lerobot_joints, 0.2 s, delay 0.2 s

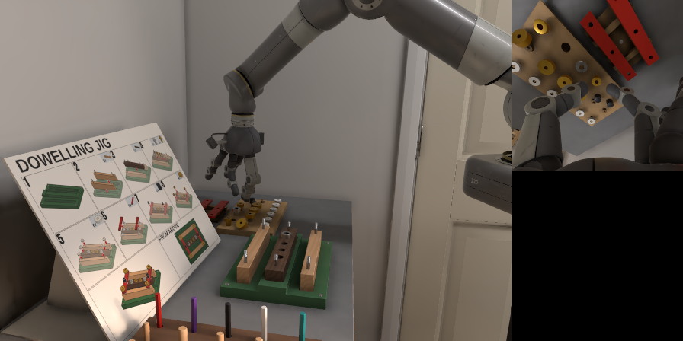R joints 18 52 -33 82 14 63 -8, 558 -420 929, 1 -4 -100, 37 -93 4, 28, tips 0 -27 176, 30 124 157, 0 24 178, -30 122 159. Torso joints 799. Base. Camera 743 673 1243, -20 -95 -23, -98 20 2
{"j1.pos": 18.2, "j2.pos": 51.7, "j3.pos": -33.4, "j4.pos": 81.8, "j5.pos": 13.7, "j6.pos": 62.6, "j7.pos": -7.7, "grip.pos": 18, "thumb_x.pos": 0.0, "thumb_y.pos": -26.9, "thumb_z.pos": 175.7, "index_x.pos": 30.3, "index_y.pos": 124.4, "index_z.pos": 157.0, "middle_x.pos": 0.0, "middle_y.pos": 24.3, "middle_z.pos": 178.2, "ring_x.pos": -30.3, "ring_y.pos": 122.1, "ring_z.pos": 159.3, "t1.pos": 798.5, "forward.pos": 0.0, "left.pos": 0.0, "turn_left.pos": 0.0}

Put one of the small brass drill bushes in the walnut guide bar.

{"j1.pos": 17.6, "j2.pos": 52.3, "j3.pos": -34.1, "j4.pos": 82.1, "j5.pos": 15.2, "j6.pos": 61.8, "j7.pos": -7.8, "grip.pos": 18, "thumb_x.pos": 0.0, "thumb_y.pos": -27.0, "thumb_z.pos": 175.7, "index_x.pos": 30.3, "index_y.pos": 124.3, "index_z.pos": 157.3, "middle_x.pos": 0.0, "middle_y.pos": 23.8, "middle_z.pos": 178.1, "ring_x.pos": -30.3, "ring_y.pos": 125.7, "ring_z.pos": 155.8, "t1.pos": 798.2, "forward.pos": 0.2, "left.pos": 0.0, "turn_left.pos": 0.0}
